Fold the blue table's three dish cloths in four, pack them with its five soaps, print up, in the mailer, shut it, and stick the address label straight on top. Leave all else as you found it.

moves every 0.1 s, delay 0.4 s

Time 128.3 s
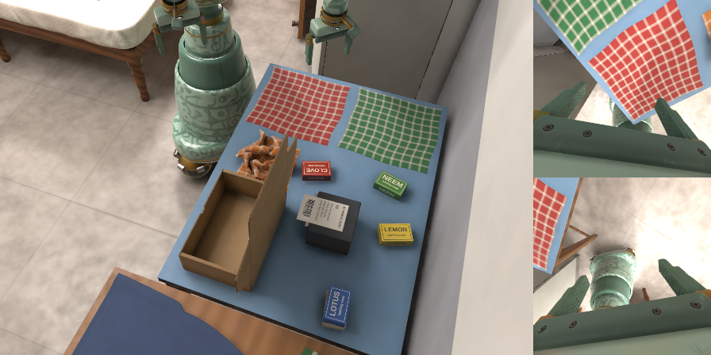C555 R439715509501600500408501462110e366655505 L542724509501600500408501461110e554679580

hold
R500500501
R501500502501501499500
R502500504502502498500
R504500507504503497500e498499500 L499499501
R506500510506505496500e498498500
R508499512508507495500e497500501
R511499515510508493500e496502502
R513498518511510492500e495502502
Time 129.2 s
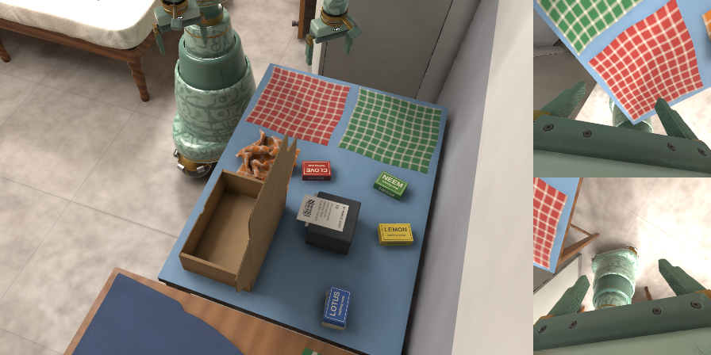C555 R440715511503600502407504464110e366656505 L542725509501600500408501461110e554679580

R515495519513513491500e494501502
R517492521516515490500e493501503
R520489522519517490500e493502503
R522485521521520490500e492503504
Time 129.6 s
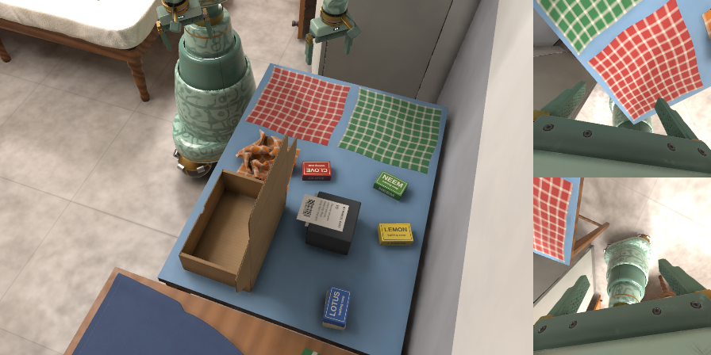C555 R444715516512598514404516475110e365656506 L542724509501600500408501461110e554679580

R524480519524522490500e492502504
R526475517527525490500e491502504
R528470512529528490500e491502504
R529466504532530491500e490502505
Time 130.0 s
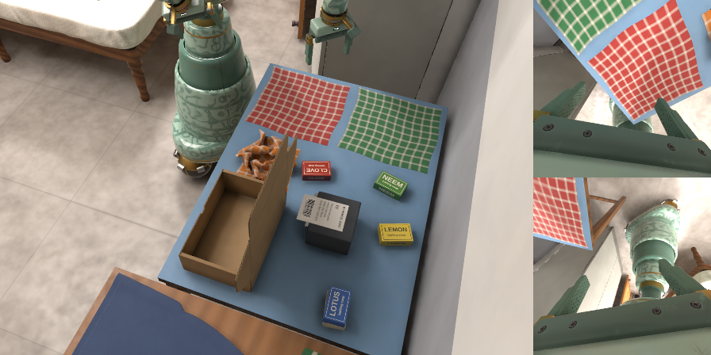C555 R452711525531589533405532505110e363656507 L542724509501600500408501461110e554679580

R529462496536532491500e490501505
R527461486539535492500e490503506
R524462475541536494500e489504506
R520463464543537494500e489503506
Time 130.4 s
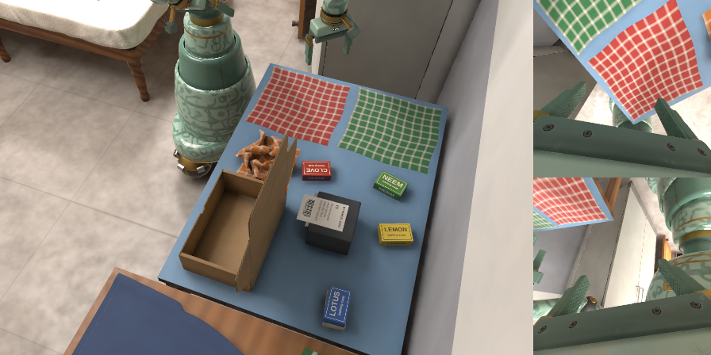C555 R464700531559565548421532553110e360657508 L542725509501600500408501461110e554679580

R514468452545539494500e489503507
R506476443548540495500e489503507
R496486436549540495500e489502507
R487497432549541495500e489502507
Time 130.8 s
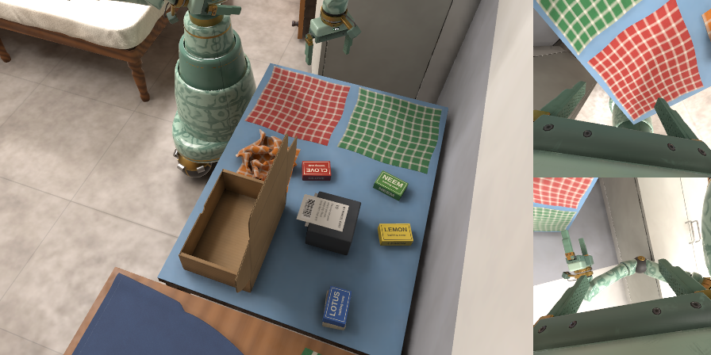C555 R475683524587531538463492592110e356658510 L542725509501600500408501461110e554679580

R483506433548540494500e494503505
R498506444542534493500e511507496
R519501458535527493500e529510487
R529504470532522496500e538510484 L501500500
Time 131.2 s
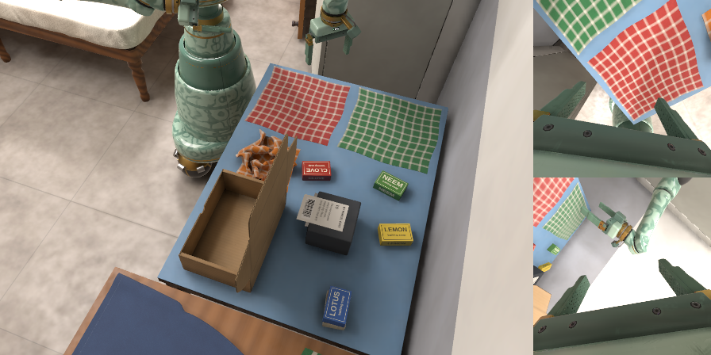C555 R475674494599511489516423561110e350658513 L542725509501600500408501461110e554679580

R530508479533520498500e541508485
R528513490533518500500e542506487
R526518500532516503500e541506489
R517526502530516508500e538508493
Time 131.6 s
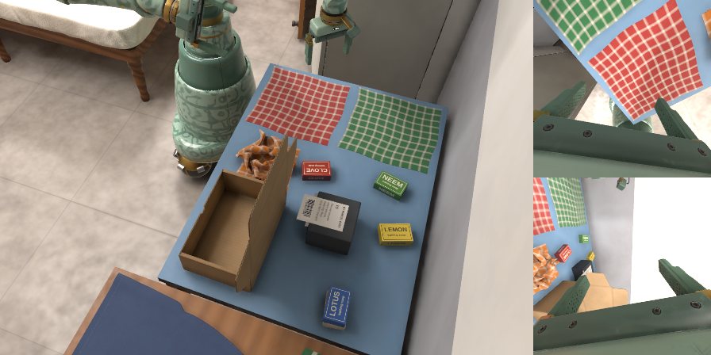C555 R478677476590518460522403507110e356660511 L542724509501600500408501461110e554679580

R502534500527517513500e531509497
R490537501523517517500e526510500
R485536506521515518500e523511502
R485532512520511518500e522510503
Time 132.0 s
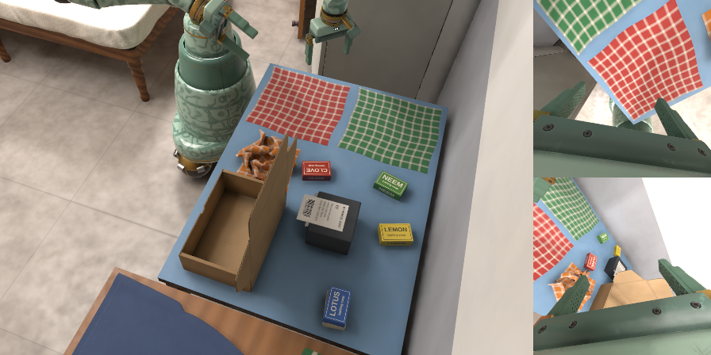C555 R490684472577542452519413455110e373663505 L542725509501600500408501461110e554679580

R485529517518508518500e520509503
R483525519516507517500e518509503
R482521519515505516500e515509504
R482517519514503516500e514508504
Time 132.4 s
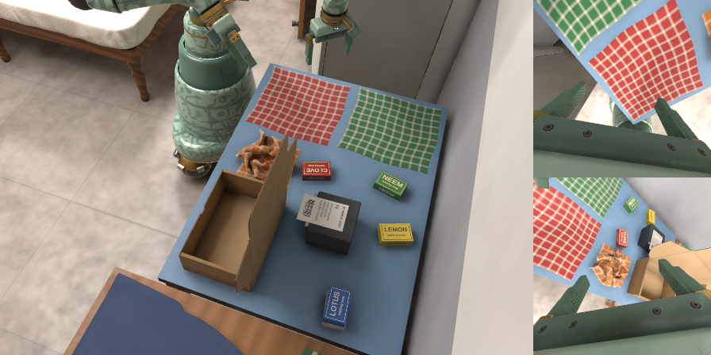C555 R486700473552574458523440423110e385668505 L542724509501600500408501461110e554679580

R483513519512501515500e513506504
R486510517511499513500e511506504
R487507515509499511500e510506504
R489505513508498509500e509505503
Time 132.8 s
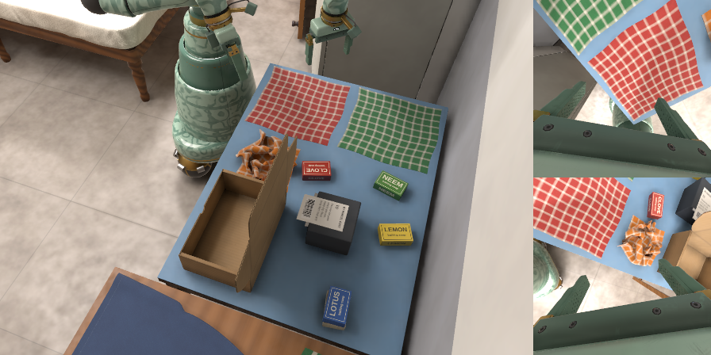C555 R479710481528593475527467410110e392672507 L542724509501600500408501461110e554679580

R491504512507498508500e508504503
R493503510505498507500e507504503
R494501507504497505500e506503502
R496501506504498504500e504502502
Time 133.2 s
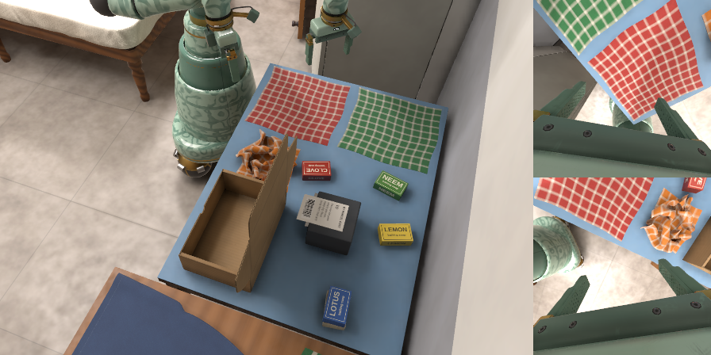C555 R473714488511599490533487406110e397675509 L542724509501600500408501461110e554679580

R497501504503499503500e504501501
R498500503501499502500e502501501
hold
hold
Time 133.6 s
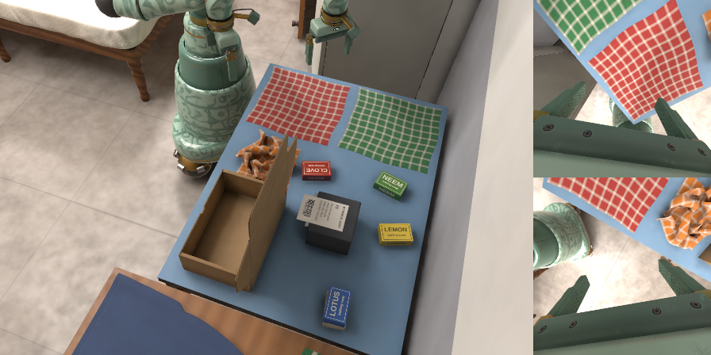C555 R470715492502600498537497407110e399677510 L542724509501600500408501461110e554679580

hold
B502497504
B506492515
B510487524
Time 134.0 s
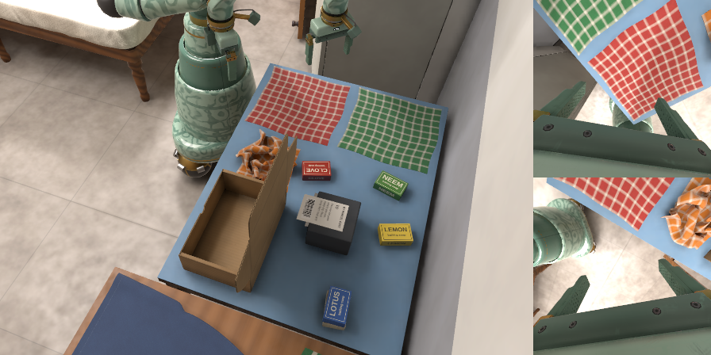C555 R469716493500600500538500407110e401677510 L542724509501600500408501461110e554679580

B510487523
B505492513
B501497504
R500498503 B500499502
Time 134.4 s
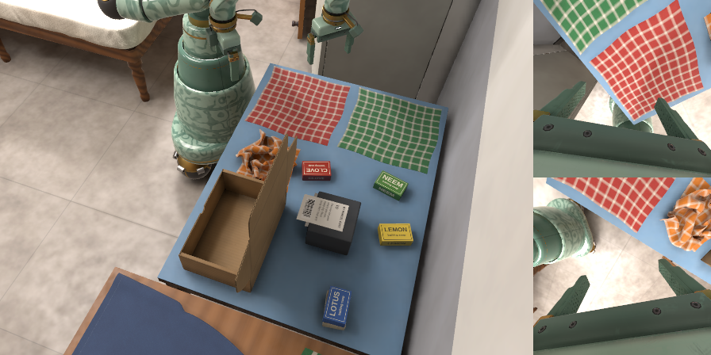C555 R471716492500600500541500409110e402677508 L544724510501600500409501459110e553679581

B501499503
B502498504
B503497506
B503496508
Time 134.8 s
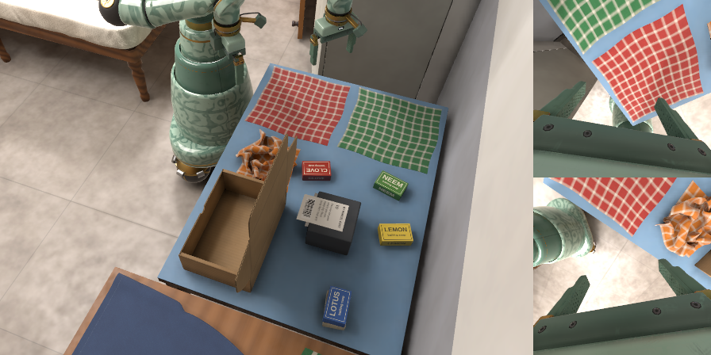C555 R473716490500600500544500410110e404677502 L545724511501600500410501455110e552679582

B504495509
B504494510
B505493511
B505493512
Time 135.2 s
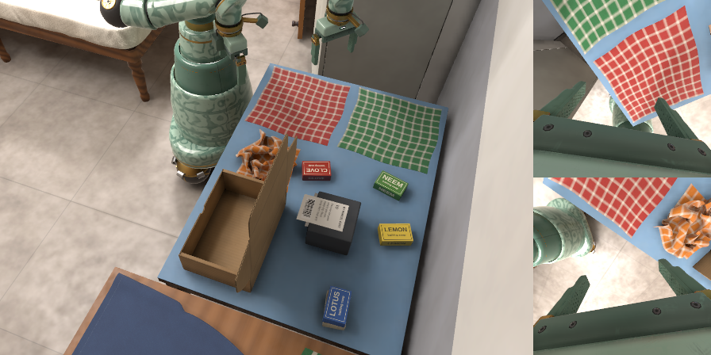C555 R475716489500600500545500411110e405677501 L546724511501600500411501454110e552679582

B505493513
B505492513
B506492514
B506492515
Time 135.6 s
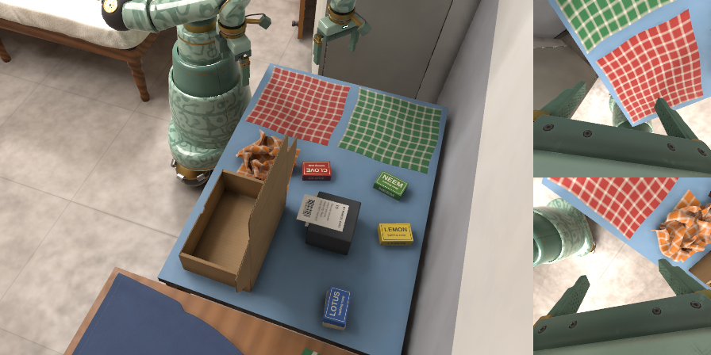C555 R477716487500600500548500412110e406677497 L547724511501600500413501451110e551679583

B506492515
B506491515
B507491515
B507491515
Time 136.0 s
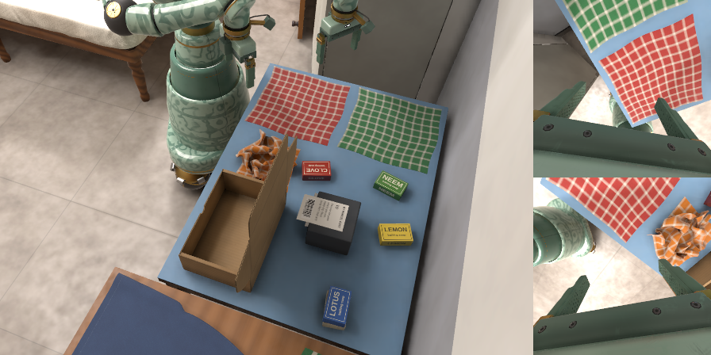C555 R480716485500600500552500414110e409677492 L549724512501600500415501448110e550679584

B506492515
B506492515
B506492514
B505493513
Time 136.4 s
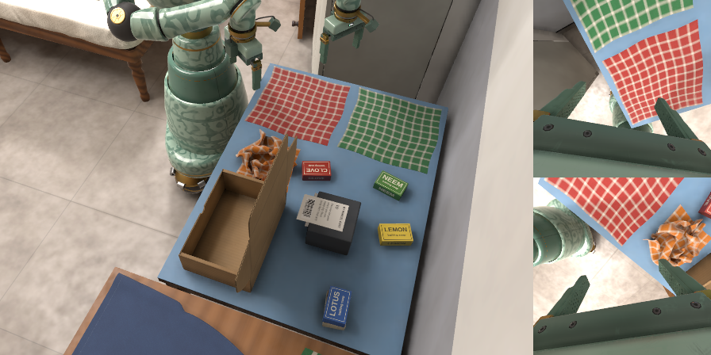C555 R483716483500600500556500417110e412677487 L551724513501600500417501444110e549679585

B505493512
B505493512
B504494511
B503495509
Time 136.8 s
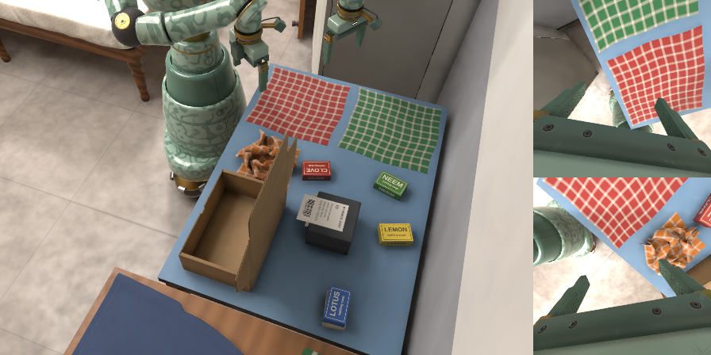C555 R487716481500600500559500419110e416677482 L553724515501600500420501440110e548679586

B503496508
B503496507
B502497505
B502498503
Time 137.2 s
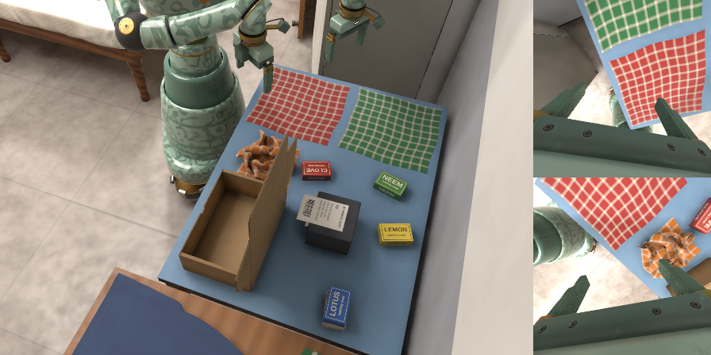C555 R489716480500600500562500421110e418677478 L555724515501600500422501438110e546679587

B501499502
hold
hold
B500499501
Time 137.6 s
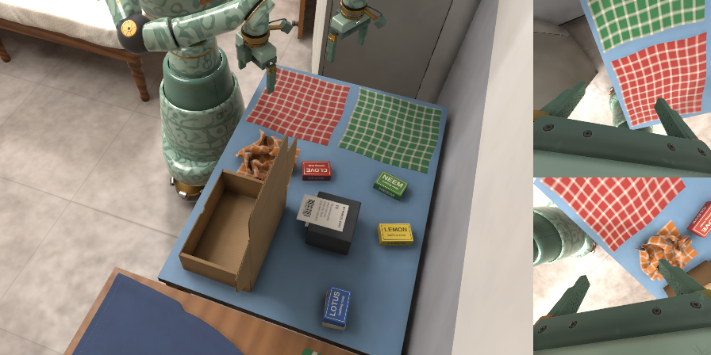C555 R491716479500600500563500423110e420677476 L556725516501600500423501436110e546679587

hold
B501499502
B502499503
B502498503
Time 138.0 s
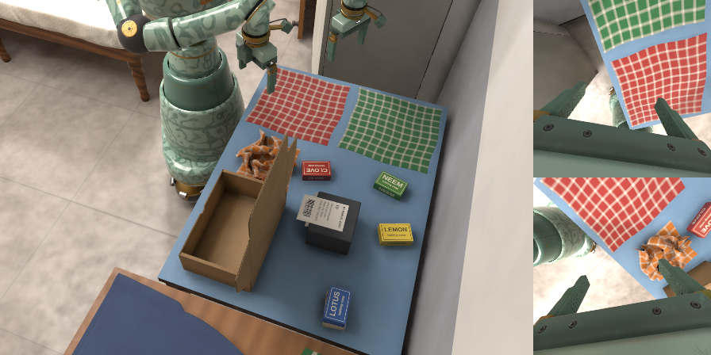C555 R491716479500600500564500423110e420677475 L556724516501600500423501436110e546679587

B501498503
B501498504
B502498504
B502497504
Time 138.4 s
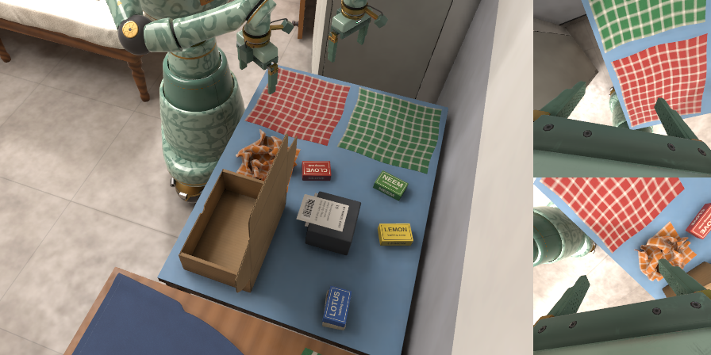C555 R492716479500600500564500423110e421677474 L556725516501600500424501435110e546679587

B502497505
B502497506
B502497506
B502496506
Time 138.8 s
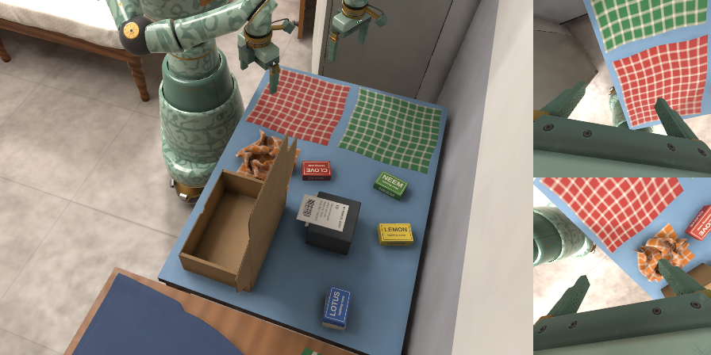C555 R493716478500600500565500424110e422677473 L557724517501600500425501434110e545679588

B503496506
B503496507
B503496507
B503496507
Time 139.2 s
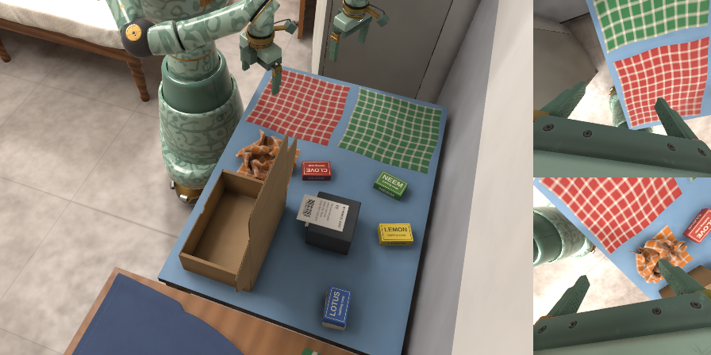C555 R494716478500600500566500425110e423677471 L557724517501600500426501433110e545679588

B503496507
B503496508
B503496508
B503496508
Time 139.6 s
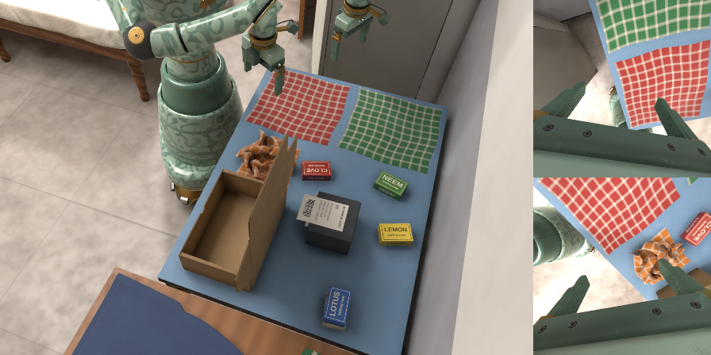C555 R495716477500600500568500427110e425677469 L558724518501600500427501432110e544679588

B503495508
B503495509
B503496509
B496508488
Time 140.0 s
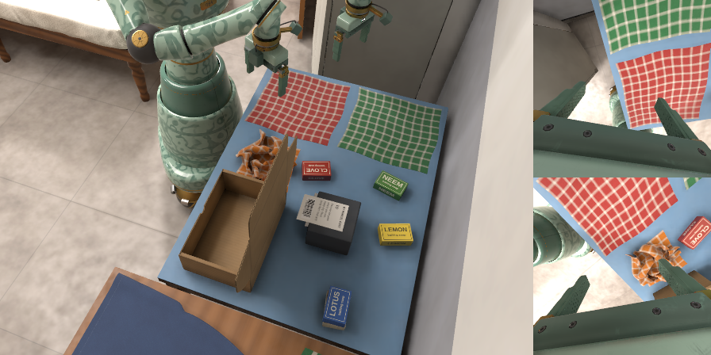C555 R497716476500600500569500428110e427677467 L559725518501600500429501430110e544679588

B493515475
hold
L500499501
hold
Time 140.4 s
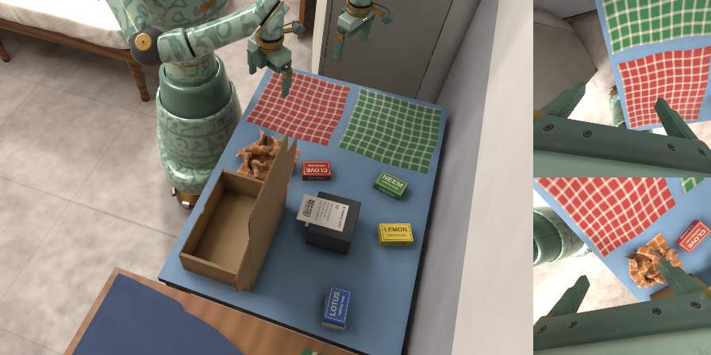C555 R499716475500600500571500429110e429677466 L560725519501600501430501429110e543679589

hold
hold
hold
hold
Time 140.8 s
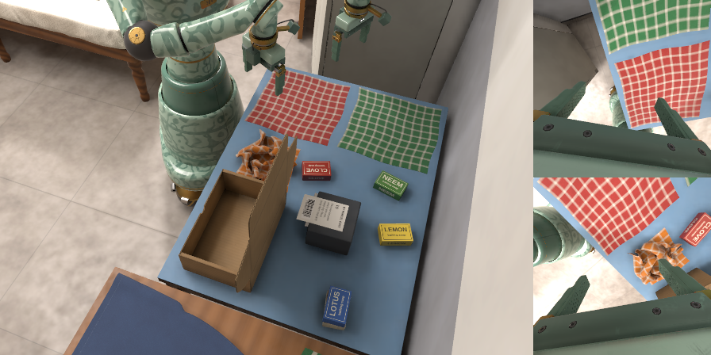C555 R496716476500600500568500426110e426677469 L559725517501600500427501432110e545679588

hold
hold
hold
hold
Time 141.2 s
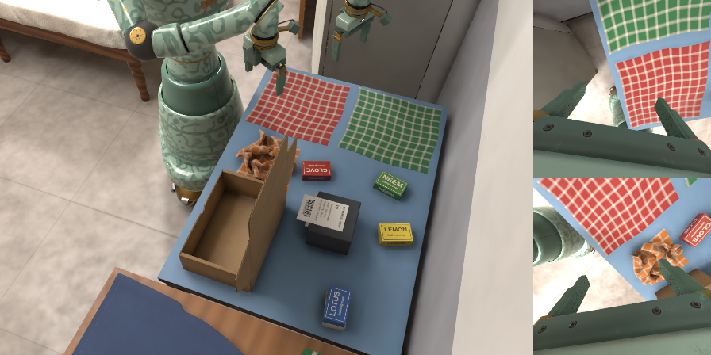C555 R496716477500600500568500427110e426677469 L559724518501600500427501432110e545679588

hold
hold
hold
hold
B501497500
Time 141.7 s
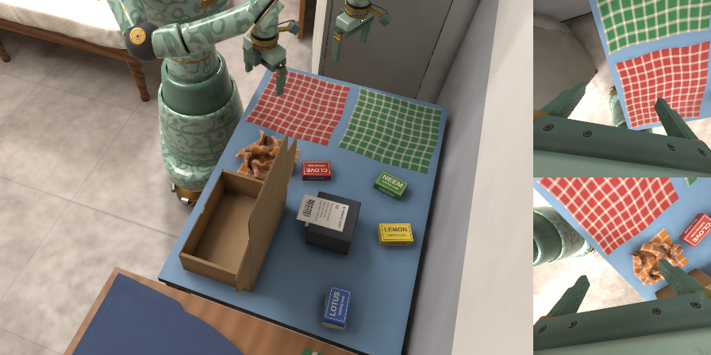C555 R496716477500600500568500427110e426677469 L559724517501600500427501432110e545679588

B506489500
B512478500
B516468500
B518462500
B519462500
B517467500
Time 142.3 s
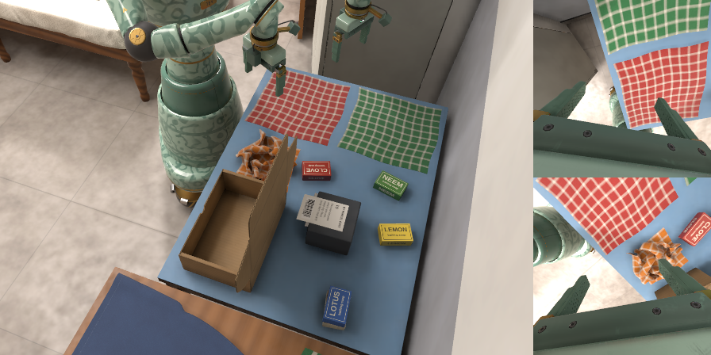C555 R496715475500600499568500427110e425677467 L558724516501600500427500432110e544679586

B512476500
B507487500
B503495505
B505496516
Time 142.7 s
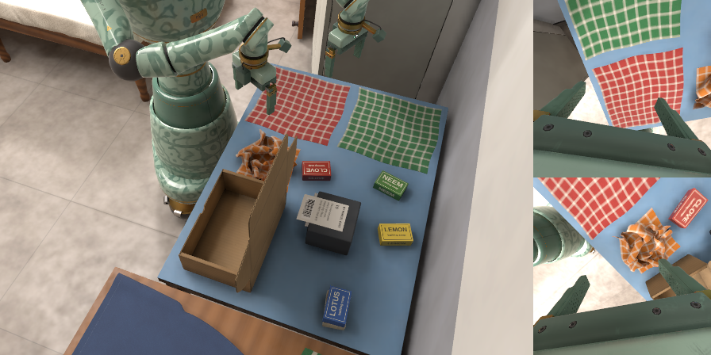C555 R489716458500600500568500427110e419677451 L552724499501600500427501432110e538679570

B509493530
B515488544
B519484556
B522482565
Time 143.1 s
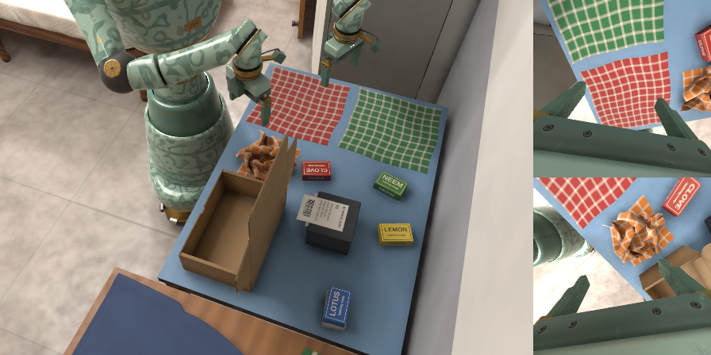C555 R487716451500600500568500427110e417677443 L549724492501600500427501431110e535679563

B523482570
B523482571
B522482568
B521483562
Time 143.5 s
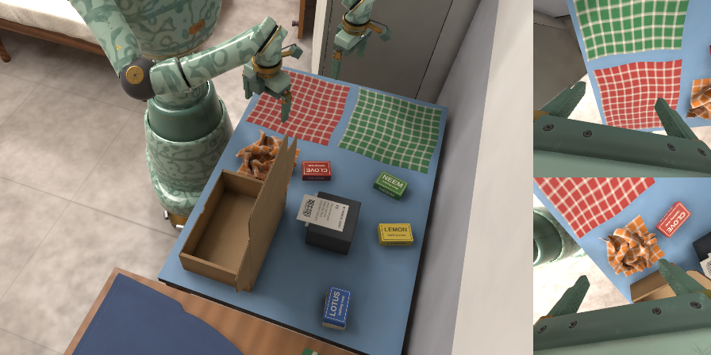C555 R500716453500600500577500436110e431677436 L557724502501600500437501423110e534679570

B518486553
B514489541
B509493527
B504497512
